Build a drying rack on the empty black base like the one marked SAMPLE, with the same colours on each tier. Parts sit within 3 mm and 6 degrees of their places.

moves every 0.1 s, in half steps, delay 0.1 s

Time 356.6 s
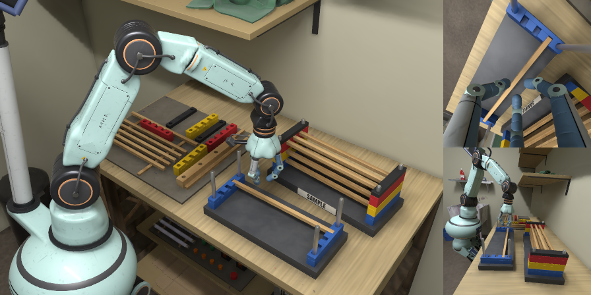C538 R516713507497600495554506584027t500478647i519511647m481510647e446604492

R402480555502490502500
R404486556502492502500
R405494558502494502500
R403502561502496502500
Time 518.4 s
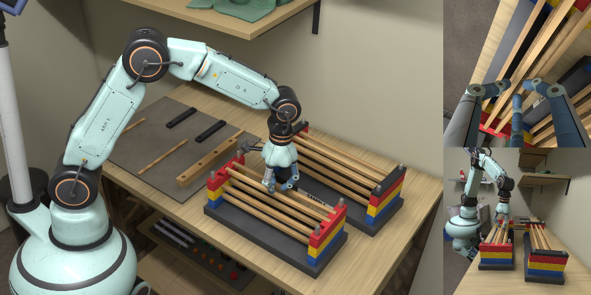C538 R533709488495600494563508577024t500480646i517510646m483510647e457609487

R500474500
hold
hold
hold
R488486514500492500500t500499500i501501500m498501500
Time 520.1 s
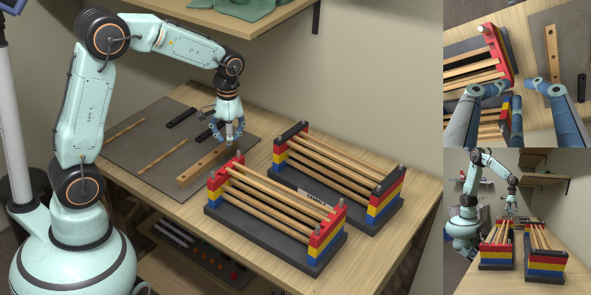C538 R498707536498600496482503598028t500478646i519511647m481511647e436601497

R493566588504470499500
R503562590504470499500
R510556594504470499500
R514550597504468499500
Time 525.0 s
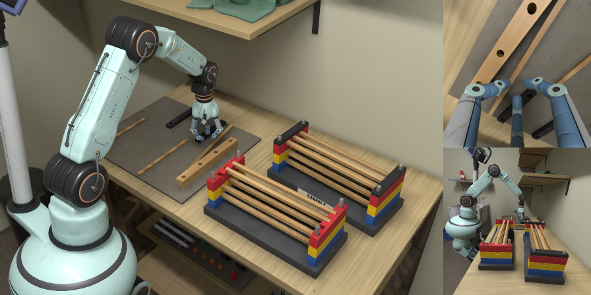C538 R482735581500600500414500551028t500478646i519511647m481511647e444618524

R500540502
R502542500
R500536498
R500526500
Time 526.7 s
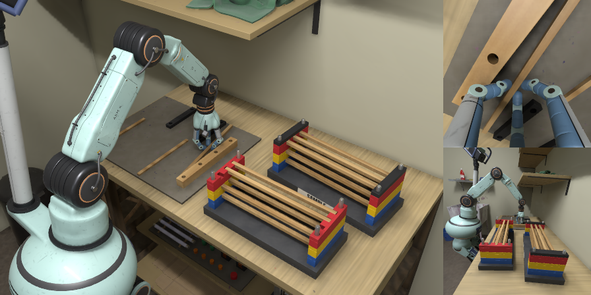C538 R482746581500600500414500551015t500481647i514508647m490507647e446623528

R500492500t500508497i491495496
R500478500i495496497m505496497
R500466500i496496498
R500458500
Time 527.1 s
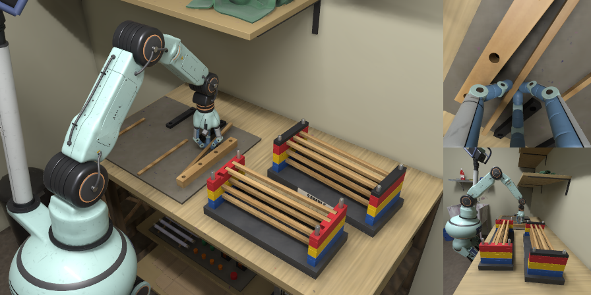C538 R482742581500600500414500551010t500483647i508507645m491507646e445621527

R500458500
R500468500
R500480500
R500492500
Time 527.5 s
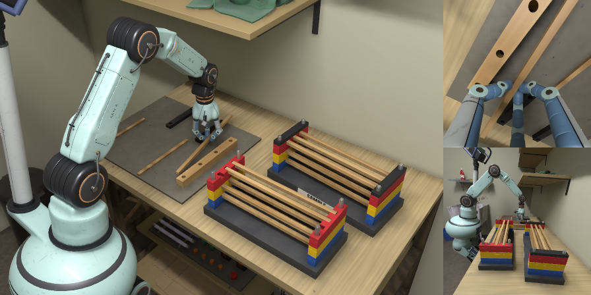C538 R482735581500600501414500551010t500483646i508507645m492507646e443618524

hold
hold
R500480488500506500500
R504458469500516500500
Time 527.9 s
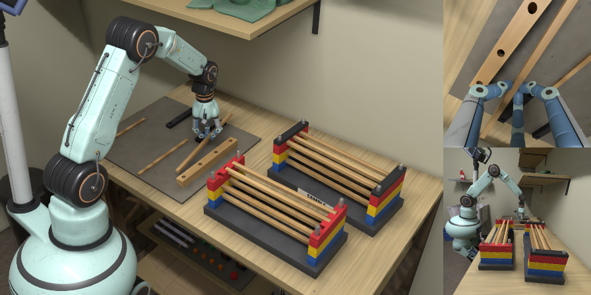C538 R482734581500600500414500551009t500483646i508507645m492507646e443617523

R509442444498528500500
R513438426498538500500
R516440415498546498500
R519444411498548498500
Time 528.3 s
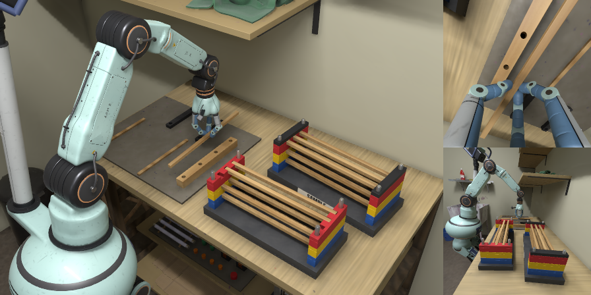C538 R484721568501600500429500570009t500483646i508507645m492507646e438607511

R523444410496550501500
R527446408496552501500
R531448411496552499500
R537450413496554499500
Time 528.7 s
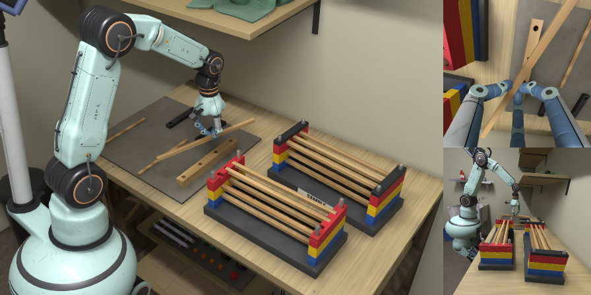C538 R490708545501600498465502593009t500483646i508507645m492507645e433600499

R546454414496554499500
R553458413496554499500
R558466416498552498500
R564474415498550496500
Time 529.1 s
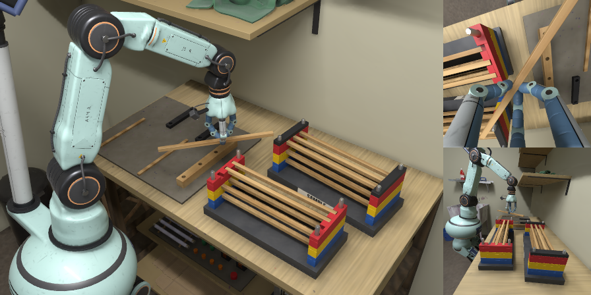C538 R499700529501600496499504600009t500483646i508507645m492507645e431598493

R566484413496548497500
R566494413496544499500
R564504413496538499500
R561512412496534497500
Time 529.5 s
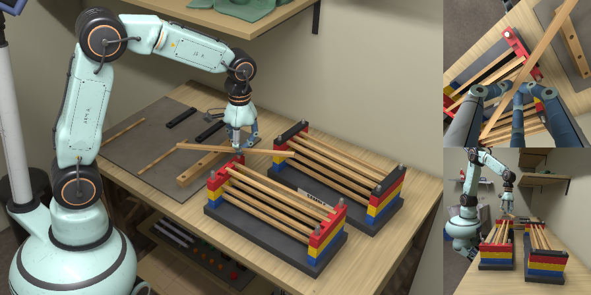C538 R515697507500600494536505593009t500483646i508507645m492507645e438600490

R559520410496532497500i497495498m503495498
R557524410498532496500
R554530417498528496500
R551534423498524496500
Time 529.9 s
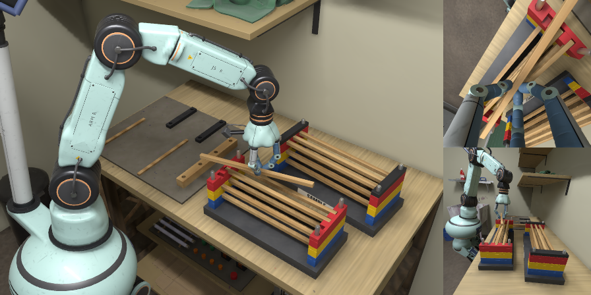C538 R526701490500600493555506583009t500483647i508507645m492507646e448604487

R537536443498516498500
R522532467498510498500
R508520485
hold
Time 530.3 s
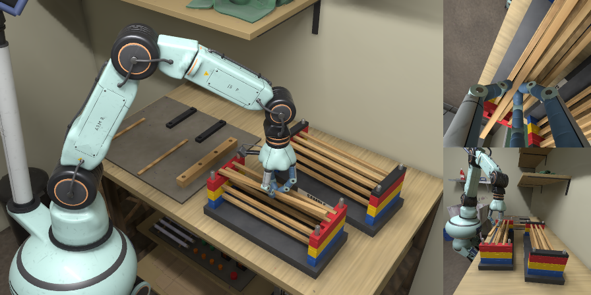C538 R533709479500600492564506576009t500483647i508507645m492507646e454607485

hold
hold
R500510502
R500518502
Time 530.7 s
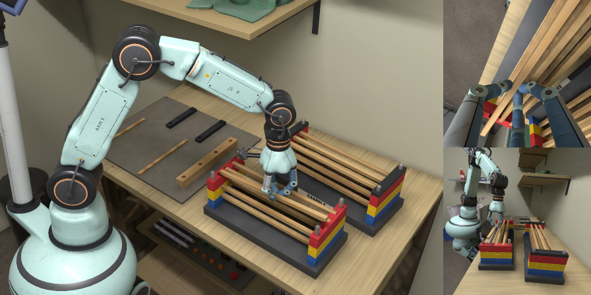C538 R533709479501600492564506576009t500483647i507507645m492507646e455607485

R498518496500498500500
R493512493
R490508497502500502500
R489506505504500503500i499495498
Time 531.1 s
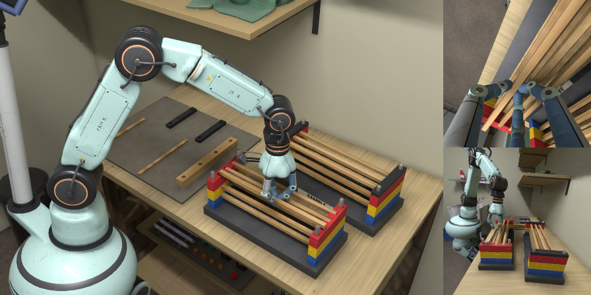C538 R532713478501600492564506577009t500483647i507507645m492506646e455608484

R495508505507500507500
R502508502507500509500
R506506501505500507500
R507504505502500504500
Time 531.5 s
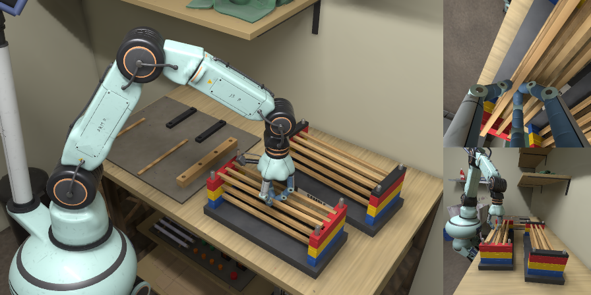C538 R531714479495600496563506577009t500483647i508506645m492506645e458609484

R502508502500500500500
R500512498498500496500i497497498m503496498
R498510496
hold
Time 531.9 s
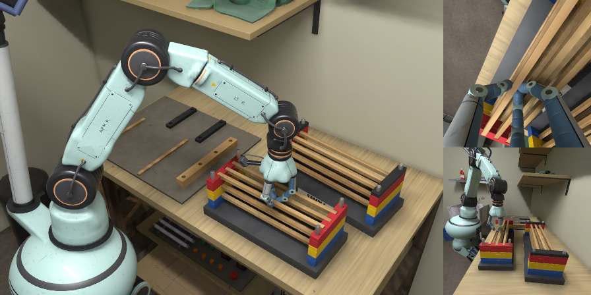C538 R531716479496600496563506577009t500483647i508507645m493507645e458610484

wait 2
Rt500505498i498497498m502497498
Rt500502499i503499500m497499500
Rt500498500i508502501m492503501
Rt500497500i510503501m490503501
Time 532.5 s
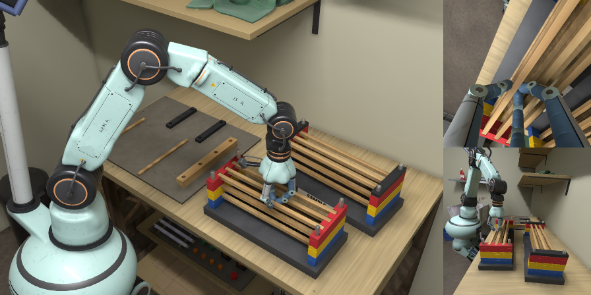C538 R531716479496600496563506577012t500482647i509508645m491508645e458610484

Rt500497500i510503502m490503501
Rm494502501
Ri502501501m498501501
hold
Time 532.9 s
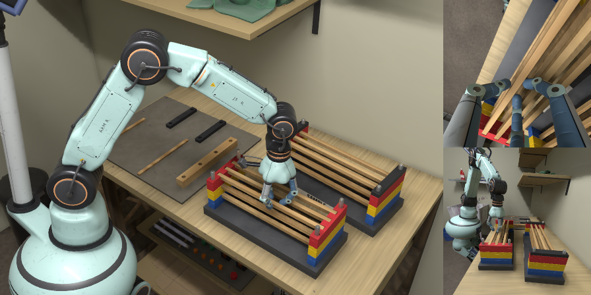C538 R531716479496600496563506577026t500479647i519510647m482510647e458610484

R500486500t500501500
R500464500
R500450500
R500450500
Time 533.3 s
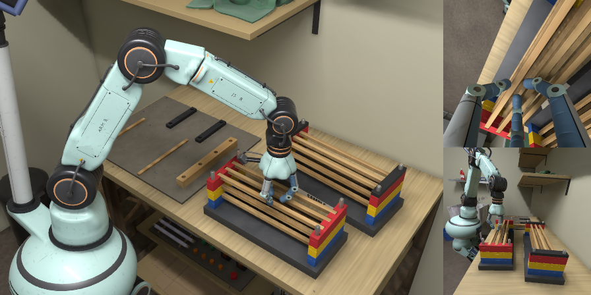C538 R531708479496600496563506577025t500480647i518510647m482510647e456608484

R500464500
R500484500
hold
hold
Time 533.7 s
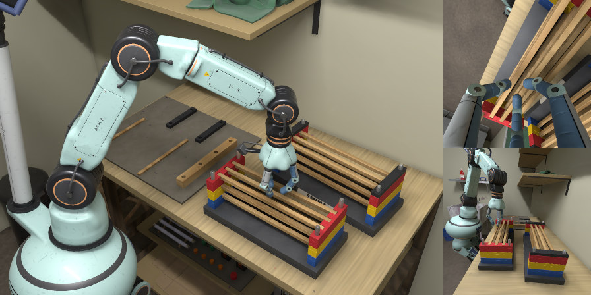C538 R531705479496600496563506577025t500480647i518510647m482510647e454607484

R488490518500496500500t500494500i504503500m496503500
R470480536500490500500t500489500i508505500m491505500
R451478559500484500500
R439482574502478500500
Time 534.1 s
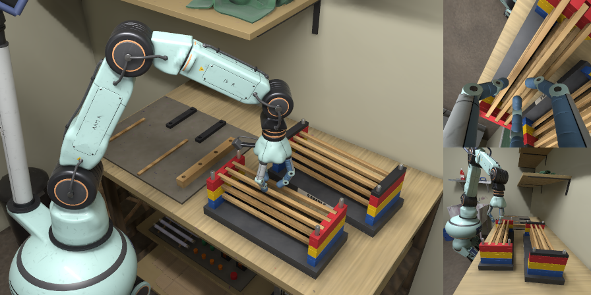C538 R525702486497600495558506581041t500471647i524514647m476514647e448604486

R434486583502474500500
R432492585502474502500
R432496587502474502500
R436500587502474502500
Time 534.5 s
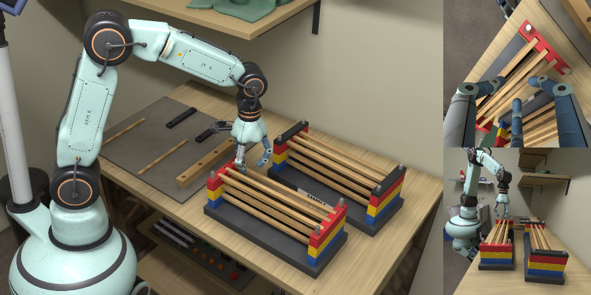C538 R511700505498600496541505591045t500469647i526515647m473515647e436599489

R437502589502472502500
R439506588502472502500
R439510592504470501500
R443514592504470501500
